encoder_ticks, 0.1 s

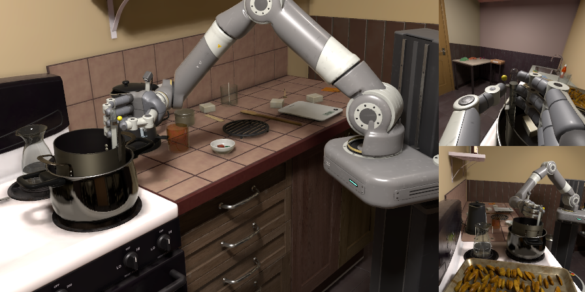R joints 47 43 8 95 54 104 -85, 683 -178 1166, 66 75 1, 75 -66 8, 18, tips 0 -23 175, 30 18 178, 0 19 178, -30 19 178. Torso joints 784. Base. Camera 776 1063 1575, -26 -89 -37, -96 29 -5
2587,2537,2142,3127,2660,3233,1084,18,0,-23,175,30,18,178,0,19,178,-30,19,178,784,0,0,2048

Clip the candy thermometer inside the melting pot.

2587,2541,2142,3126,2660,3231,1082,3,0,3,163,30,4,172,0,4,172,-30,4,172,784,0,0,2048
